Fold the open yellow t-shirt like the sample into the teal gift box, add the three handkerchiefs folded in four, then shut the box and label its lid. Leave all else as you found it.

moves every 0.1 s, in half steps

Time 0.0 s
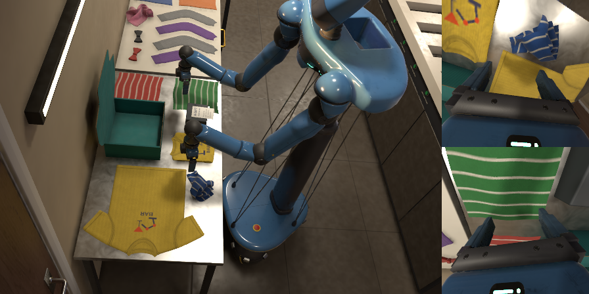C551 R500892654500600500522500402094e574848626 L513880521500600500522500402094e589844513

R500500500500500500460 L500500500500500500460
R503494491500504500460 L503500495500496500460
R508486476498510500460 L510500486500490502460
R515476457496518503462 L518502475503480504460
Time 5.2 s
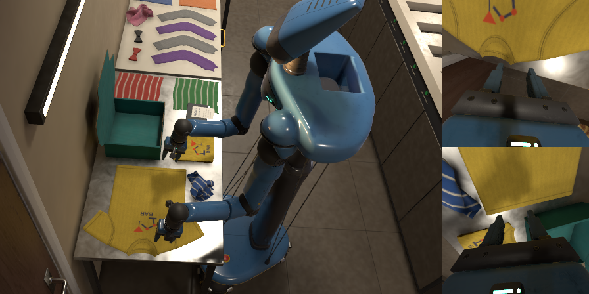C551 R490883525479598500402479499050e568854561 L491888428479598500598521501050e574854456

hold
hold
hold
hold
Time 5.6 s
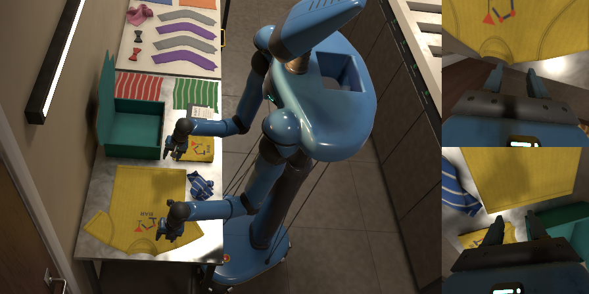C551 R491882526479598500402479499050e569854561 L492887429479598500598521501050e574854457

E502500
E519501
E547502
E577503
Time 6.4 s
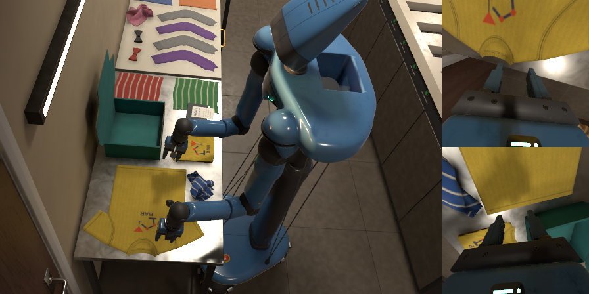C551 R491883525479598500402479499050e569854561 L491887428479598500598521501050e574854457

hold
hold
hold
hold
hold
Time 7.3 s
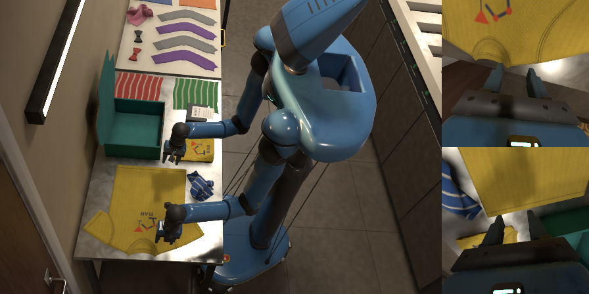C551 R491892526485599500401485499050e568854561 L491895429485599500599515501050e574854456

R500568502499500486500 L499554506499500486500
R502562502499500486500 L500550504499500486500
R504552502501502486500 L502542502499500486500
R502542500501502488500 L502536502501500486500
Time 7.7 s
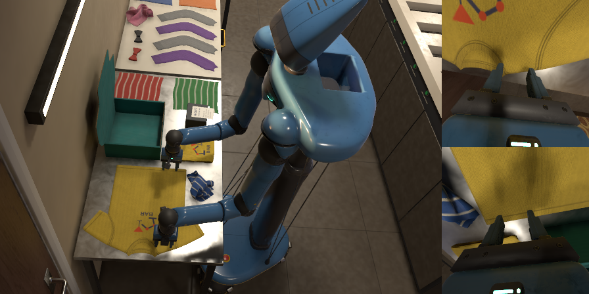C551 R491905526496600500400496500050e566853560 L491906430496600500600504501050e570854455

R502534500499500490500 L502530502501500490500
R502528500 L502526500
R500522500 L502522500500502498500
R502518500500500500500 L502518500
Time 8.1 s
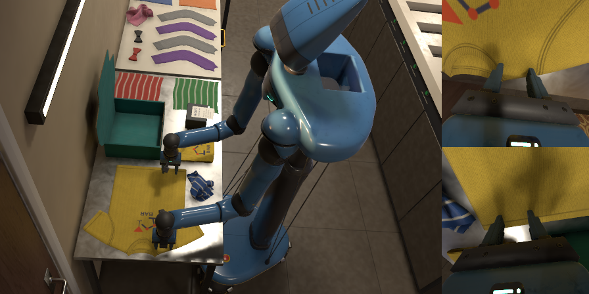C551 R491911526500600500400500500050e564853560 L491911430500600500600500500050e567854455

R500510500 L500510500500500500500
R500506500 L500506500
hold
L500504500
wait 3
R500506500 L500506500
hold
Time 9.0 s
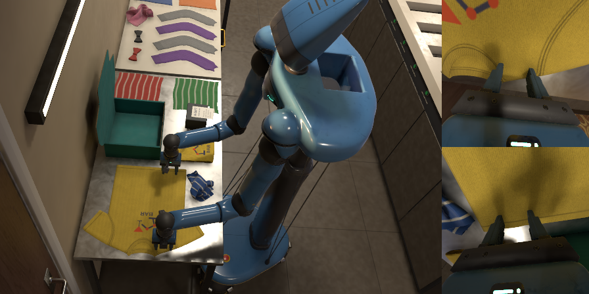C551 R491912526500600500400500500050e564853560 L491912430500600500600500500050e567854455

hold
hold
R500506500500500500497 L500506500500500500497
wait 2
L500506500500500498497
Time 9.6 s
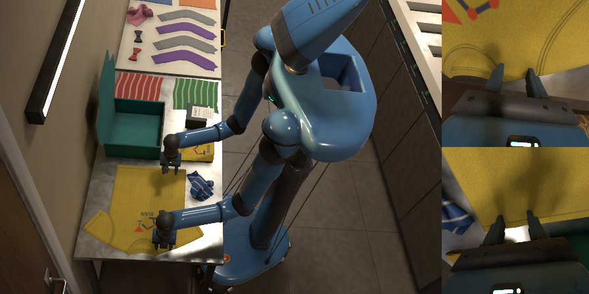C551 R491912526500600500400500500047e564853560 L491912430499600500600501500047e567854455

R500506500500500498497
L500506500500500500497
R500506500500500500497
L502506500500500498497
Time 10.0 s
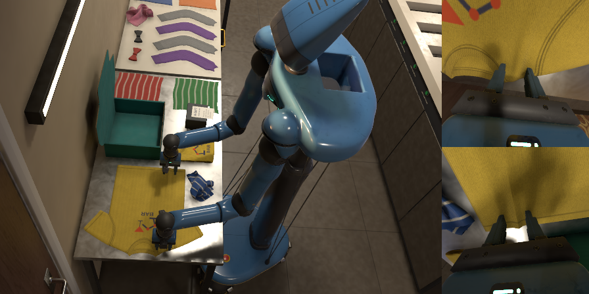C551 R491912526500600500400500500042e564853559 L491912430499600500600501500041e567854455

R502506500500500500497
L500506500500500500497
R500506500500500498497
L502506500500500498497
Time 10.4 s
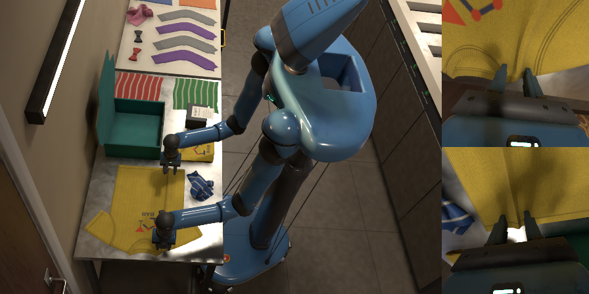C551 R491912526500600500400500500036e563853559 L491912430499600500600501500036e567854455

R500506500500500500497
L500506500500498498497
R502506502500500500497
L502506500500500500497
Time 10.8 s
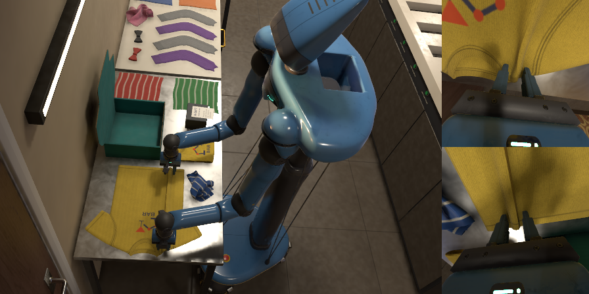C551 R491912526500600500400500500031e564853560 L491912430500600500600500501030e567854455

R502506500500500498497
L502506500500500498497
R500506500500500500497
L502506500500500500497
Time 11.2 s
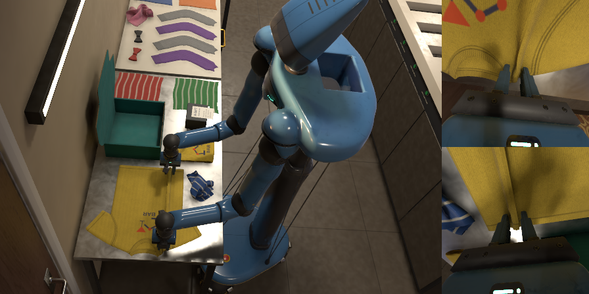C551 R491912526500600500400500500025e564853560 L491912430500600500600500500025e567854455

R500506500500500500497
L502506500500500498497
R500506502500500498497
L500506500500500498497
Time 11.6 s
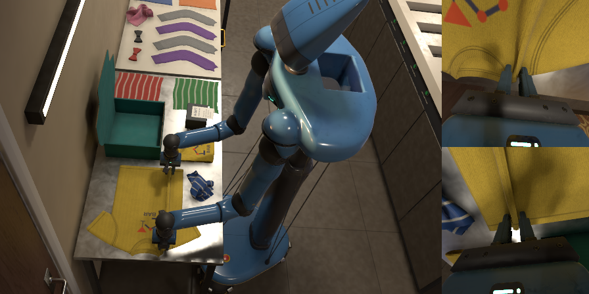C551 R491912526500600500400500500020e564853559 L491912430500600500600500500020e567854455

R502506500502500500497
L500506500500500500497
R502506500500500500497
L502506500500500498497
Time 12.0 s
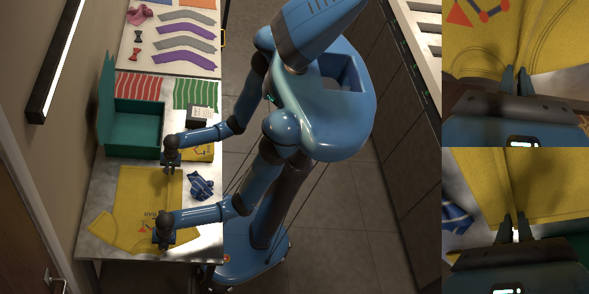C551 R491912526499600500400499500016e564853560 L491912430499600500600501500015e567854455

R500506502500500498497
L502506500500500500497
R500506500500500500497
L502506500500500498497
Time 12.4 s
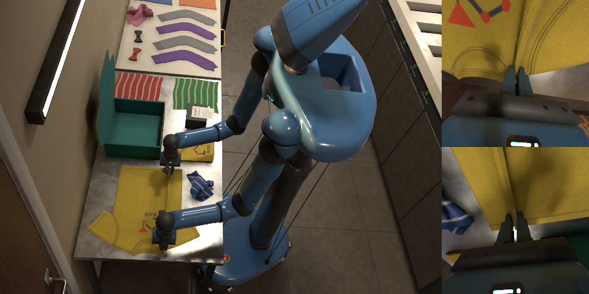C551 R491912526500600500400500500012e564853559 L491912430499600500600501500009e568854455

R502506500500500500497
hold
R502506500500500498497
hold
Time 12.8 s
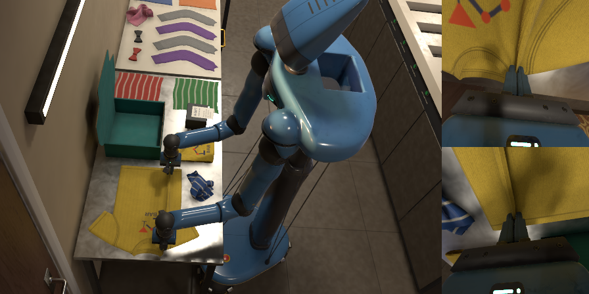C551 R491912526500600500400500499006e564853559 L491912430500600500600500500005e567854455

hold
hold
R500506502500500500497
hold
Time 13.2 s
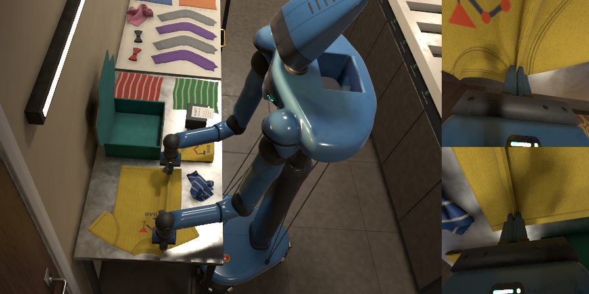C551 R491912526500600500400500499004e564853559 L491912430500600500600500500005e567854455

hold
hold
hold
R502506500500500498506
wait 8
R498496502500500502492 L496498500500500502492
R494486503502500504500 L492486499500500504500
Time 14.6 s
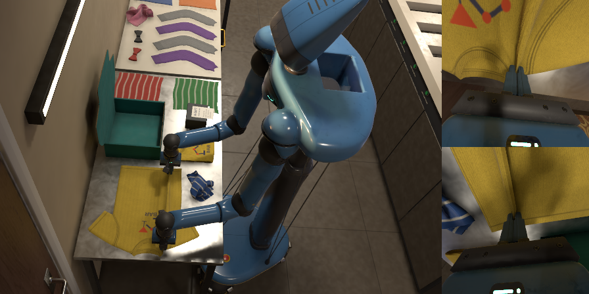C551 R491911526499600500400499499004e564853560 L491911430499600500600501500005e567854455

R486472503501500506500 L486472497499500506500
R482462502499500508500 L482462496499500508500
R478460504499500510500 L480460498501500510500
R478462504501500510500 L478462500501500508500
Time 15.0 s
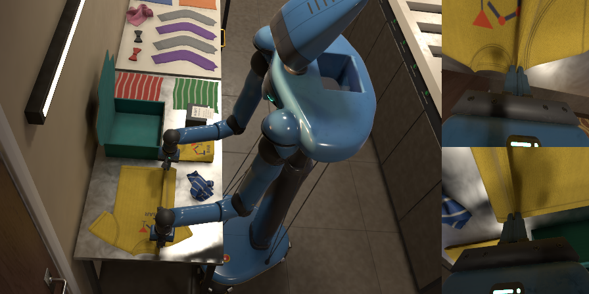C551 R487903527493600500400493499004e564853560 L487904430493600501600507500004e567854454

R476464502501500508500 L474462499499500508500
R472464499501500508500 L472464499499500508500
R470464499501500508500 L470466499499500508500
R470466501501500508500 L470466499499500508500
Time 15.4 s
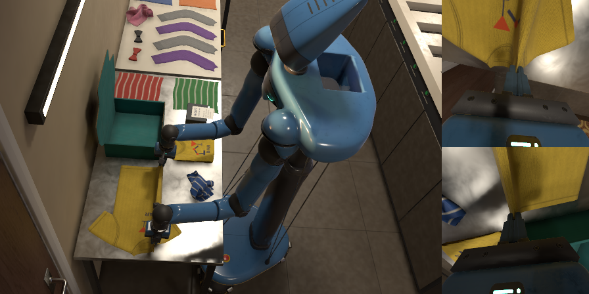C551 R480895527487599500401487499004e561852558 L481896430487599500599513500004e564853454

R470466501499502508500 L470464501501500508500
R470466499499500508500 L468466501501500508500
R468466499501500508500 L468468499499500508500
R468466501501500508500 L468466499499500508500
